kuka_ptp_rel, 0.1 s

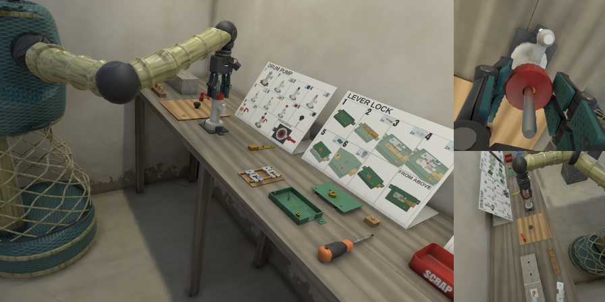R joints 127 83 69 100 96 106 110, 606 -650 1008, -1 -1 -100, -100 6 0, 50. Torso joints 516. Camera -169 -1532 1348, 63 63 -45, 75 -65 13

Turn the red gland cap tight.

PTP_REL {A1 0.15, A2 0.19, A3 -0.03, A4 0.14, A5 0.07, A6 -0.34, A7 3.32}
GRIP(42.3)
